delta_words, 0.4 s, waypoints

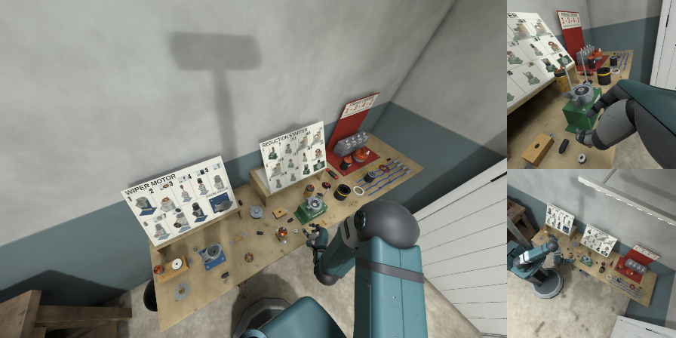R 262 803 305, -40 64 66, 86 0 52, 15, tips 15 26 125, 16 68 126, 6 43 74. Base. Head 62 50. Camera 961, 0 77 64, 100 0 0

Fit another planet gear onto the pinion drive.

R right 1 down 114 tipaway 0 open 1t500500500i500500500m500500500 B500500500
